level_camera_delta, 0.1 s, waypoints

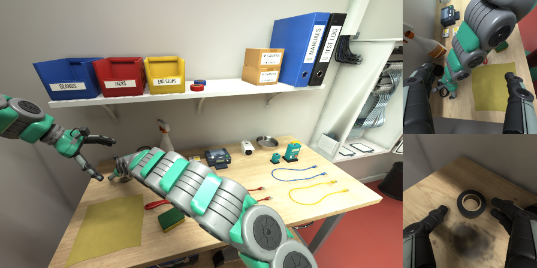R -446 607 656, -55 64 54, 61 -13 78, 80, tips 0 -51 146, 12 46 147, -12 47 147. L -344 354 450, 52 79 33, 14 30 -94, 126, tips 0 75 145, 12 -74 147, -12 -74 147. Camera 637, 0 49 87, 100 0 0

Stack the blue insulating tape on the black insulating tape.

R560440470500500500498t500502500i500500500m500500500 L500500500
